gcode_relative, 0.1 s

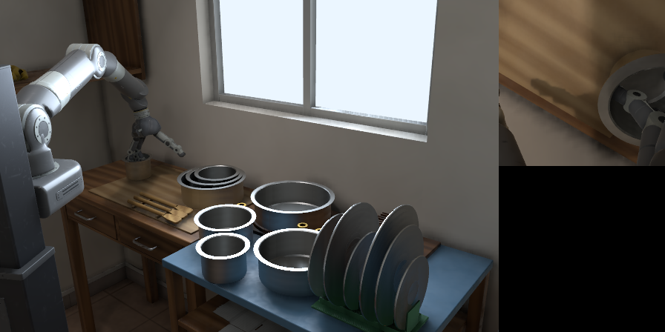R 789 -7 87, -1 -22 -98, 4 97 -22, 136, tips 0 -113 163, 30 106 170, 0 46 178, -30 104 170. Base. Camera -953 -818 721, 91 23 -34, 23 -97 -4

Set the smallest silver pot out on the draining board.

G91 G1 X-0.4 Y-0.3 Z-0.2 A0.0 B0.0 C0.0 S121.3
